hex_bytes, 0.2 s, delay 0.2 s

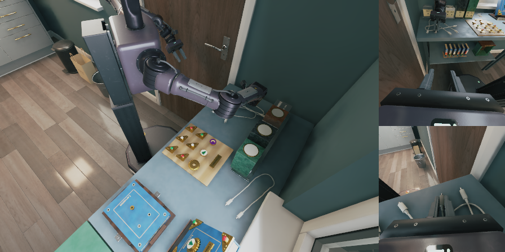R 252 816 846, -47 57 68, 83 0 56, 12. L -46 725 1110, 53 57 -62, -76 0 -65, 40. Base. Camera 835, 0 80 60, 100 0 0

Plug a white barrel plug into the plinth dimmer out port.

89A8097807CA7FD82EFEB800800800800800800A3D800800800
